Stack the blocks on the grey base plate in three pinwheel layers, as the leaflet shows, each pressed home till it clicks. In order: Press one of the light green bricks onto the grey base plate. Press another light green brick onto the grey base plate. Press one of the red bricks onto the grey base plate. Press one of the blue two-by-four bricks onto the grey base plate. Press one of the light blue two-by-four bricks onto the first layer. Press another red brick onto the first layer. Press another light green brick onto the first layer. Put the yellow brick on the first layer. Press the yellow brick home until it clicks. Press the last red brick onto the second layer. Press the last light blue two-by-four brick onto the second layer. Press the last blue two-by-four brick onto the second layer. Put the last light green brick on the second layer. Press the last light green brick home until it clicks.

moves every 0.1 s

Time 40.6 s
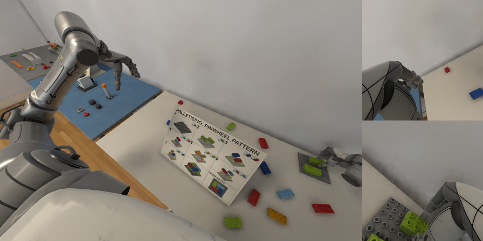C548 R688660323500600501547499588014t515530634i516570635m507548568r488546560e655569225 L442575381500600500460500408104t509510633i525388635m507387635r489387631e376580318

R500514500t505540483
R499512499t505540483
Rt505540483
Rt505540483
R499511499t504533488i506470488
R499506499t501513497i502488497
R499500499t500499500i500501500
R499499499
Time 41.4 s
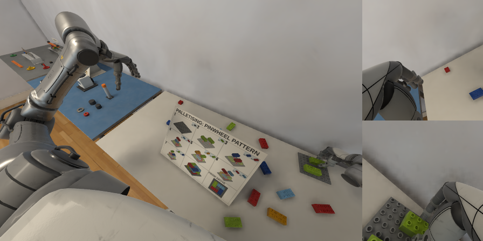C548 R687660323500600501547499588016t515527634i516570635m507548568r488546560e654569225 L442575381500600500460500408104t509510633i525388635m507387635r489387631e375580318

Ri500501500
Rt500500499
Rt500499500i500502500
R500497499t499494500i500506500m500499503r500499503
R500496499t499492500i501511500m500499506r500499506
